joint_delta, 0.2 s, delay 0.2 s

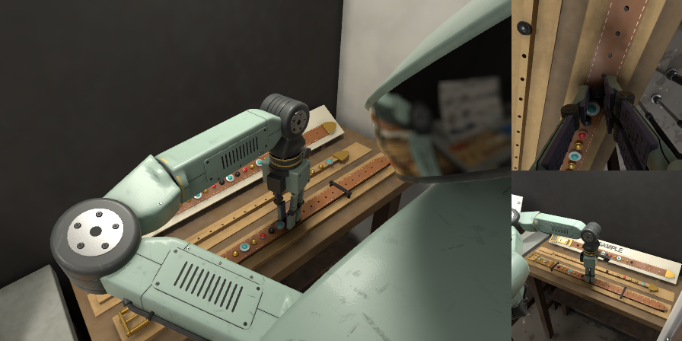R joints -44 110 75 125 66 90 -11, 562 -145 33, 0 0 -100, -95 -30 0, 19. Torso joints 580. Base. Camera 139 205 576, 67 -44 -60, -60 -80 -8

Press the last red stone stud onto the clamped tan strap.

R501505492494491506502501
